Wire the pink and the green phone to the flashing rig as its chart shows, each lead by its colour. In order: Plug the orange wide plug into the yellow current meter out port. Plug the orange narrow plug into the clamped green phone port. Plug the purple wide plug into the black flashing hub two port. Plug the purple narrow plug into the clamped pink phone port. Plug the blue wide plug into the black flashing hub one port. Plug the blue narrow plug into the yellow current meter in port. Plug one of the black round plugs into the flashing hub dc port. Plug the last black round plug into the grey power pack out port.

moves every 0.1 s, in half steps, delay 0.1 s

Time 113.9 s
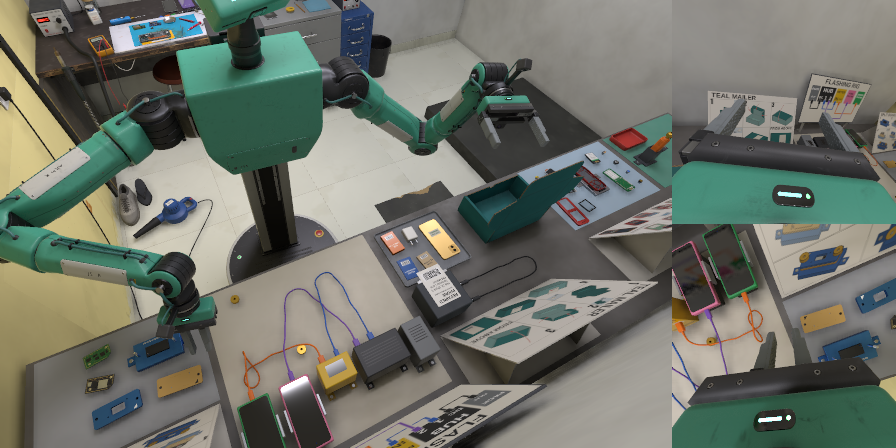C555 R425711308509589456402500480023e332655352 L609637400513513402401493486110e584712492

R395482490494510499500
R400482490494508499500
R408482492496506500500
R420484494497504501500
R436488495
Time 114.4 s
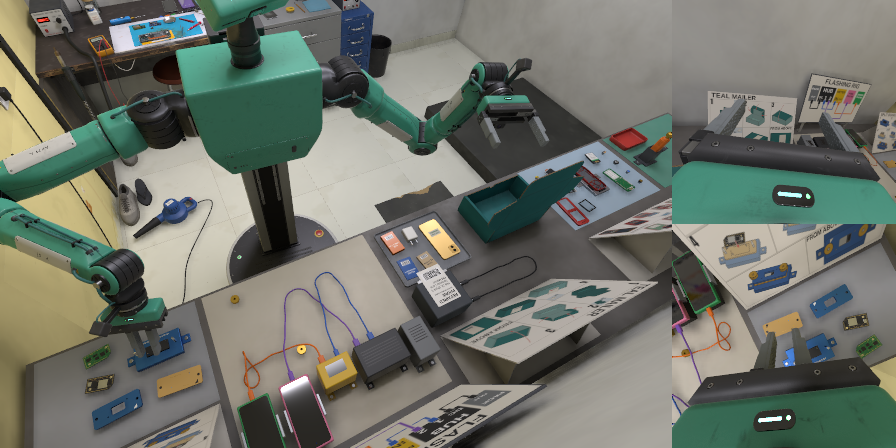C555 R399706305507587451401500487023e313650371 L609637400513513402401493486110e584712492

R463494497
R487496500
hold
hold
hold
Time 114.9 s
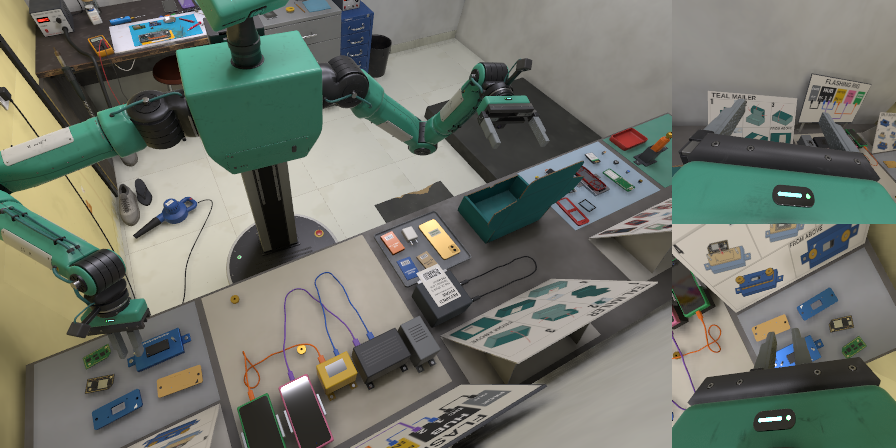C555 R393705304506587451401500487023e309649378 L609637400513513402401493486110e584712492

hold
R501500503
R504500502
hold
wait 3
R499492502 L499492502
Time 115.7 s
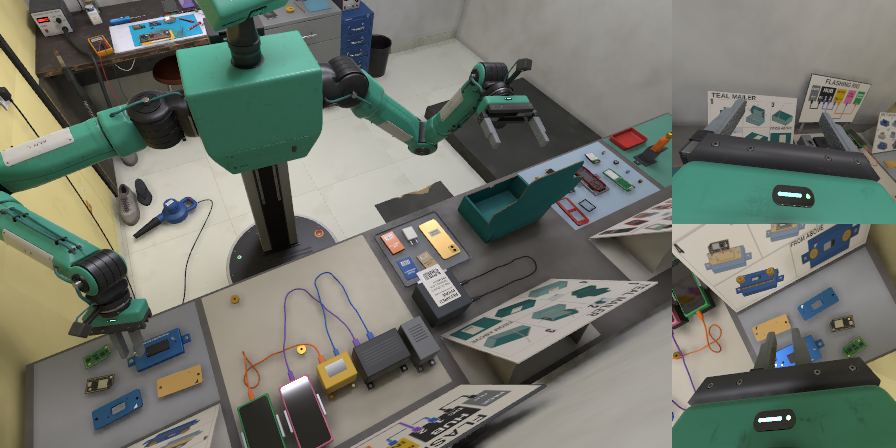C555 R393705305506587451401500487023e309649377 L609637400513513402401493486110e584712492

R499482502e500482500 L499482502e503484499
R499470502e500468500 L498472504e500472500
R499462502e501460498 L498462504e499462502
R498454504e500460500 L498454504e504456500
R499448502e500460500 L499446502e510450498
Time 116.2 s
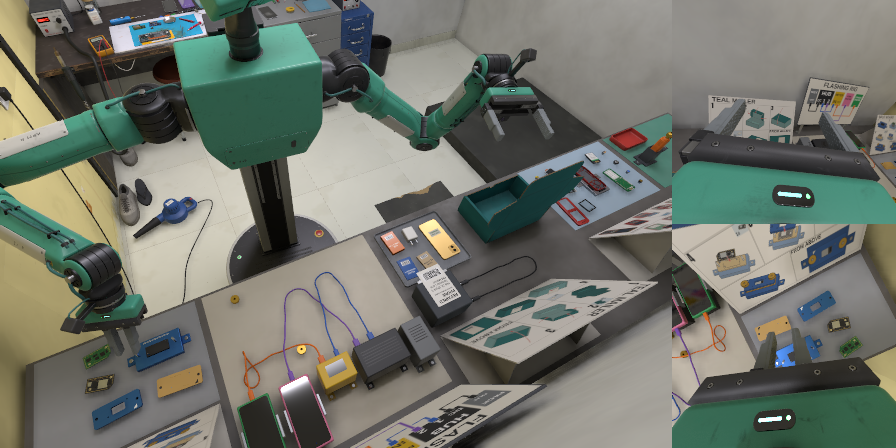C555 R393698305506587451401500487023e309644377 L609630400513513402401493486110e584707492

R499452502e501460498 L499452502e505454498
R499458502e501460498 L501458503e500458500
R499458502498500499500e501458498 L501460503e498460499
R499456502e501458498 L499456502e500458500
R499454502e501458498 L498456504e500456500
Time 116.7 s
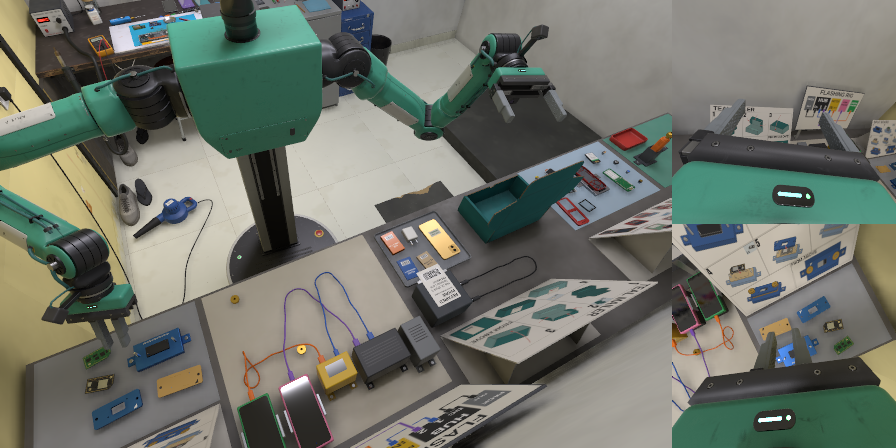C555 R393686305507587451401500487023e309632378 L609618400513513402401493486110e585695492

R499454502e502458496 L498454504e500456500
R499454502e502456496 L499454502e501456498
R499458502e502458496 L499458502e498458499
R499456502e502458496 L499456502e500456500
R499456502e502456496 L498454504e500456500
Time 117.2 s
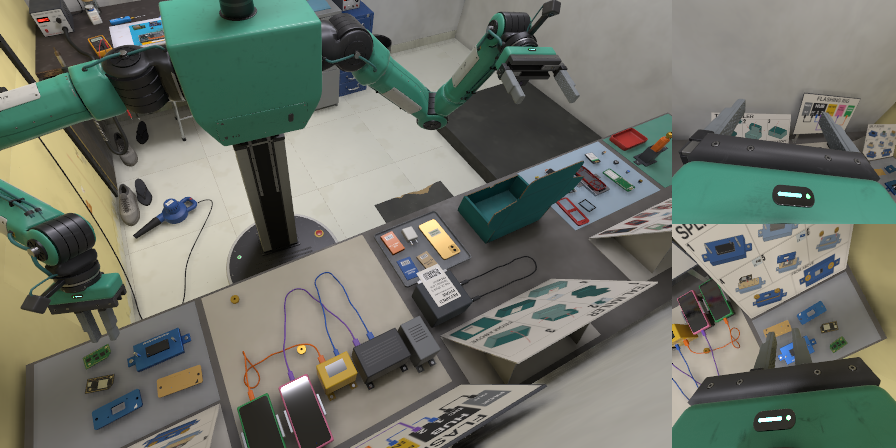C555 R393675304507587451401500487023e309621378 L609606400513513402401493486110e585683492

R499454502e502456496 L498454504e503454499
R498456504e502460496 L498458504e500458500
R498458504e502460496 L499458502e500458500
R499458502e502458496 L499458502e500458500
R499458502e502458496 L499458502e500460500
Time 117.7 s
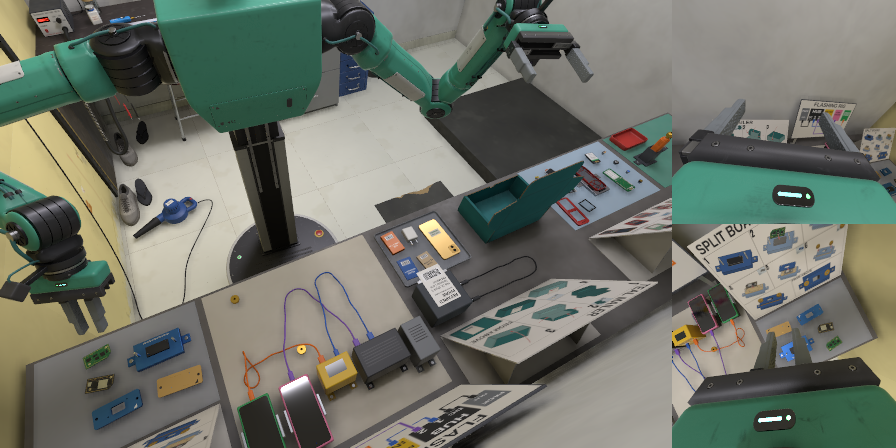C555 R393663305507587451401500487023e309609378 L609595400513513402401493486110e585672492

R499460502e502460496 L500460504e498462499
R499466502e502462496 L500466504e494466499
R499478502e503470495 L498478504e491476500
R500490504
L499496502
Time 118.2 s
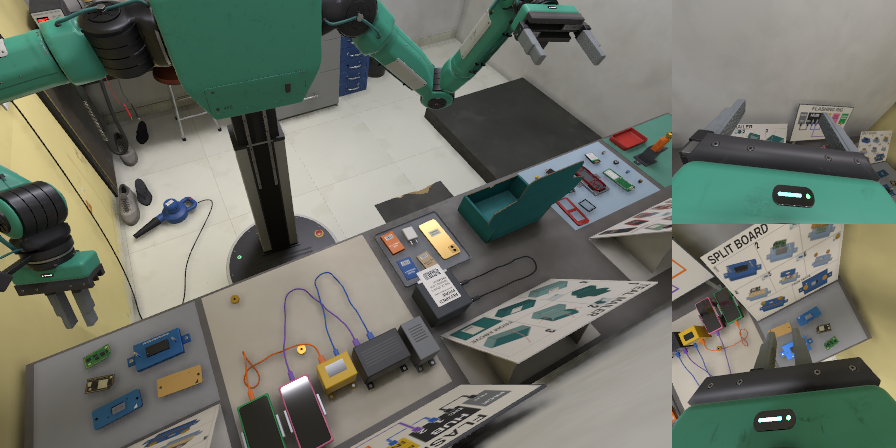C555 R393655304507587451401500487023e309599378 L609587400513513402401493486110e584663492

R499498502
hold
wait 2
L497496501
L493494496499504497500
L486492488499510497500
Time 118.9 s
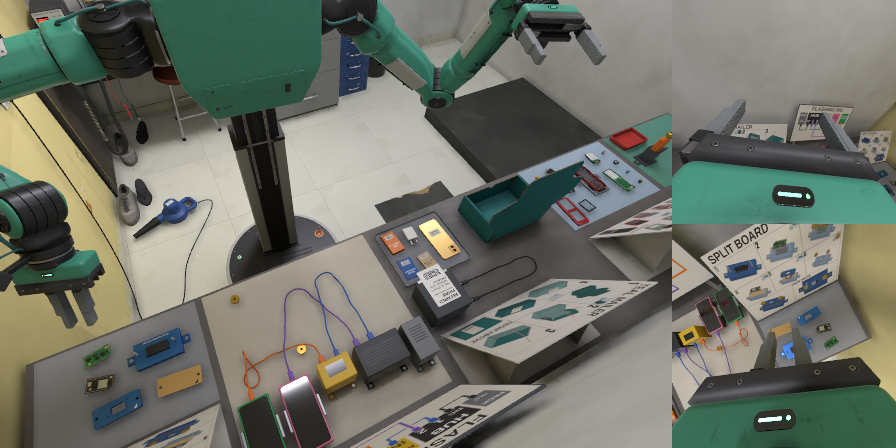C555 R393655305507587451401500487023e309599378 L609587400513513402401493486110e584662492

L480492481498514495500
L473488473496518494500e511488496
L467486468496522491500e515484496
L460482464494526490500e519480494
L454480462491528491500e521478490
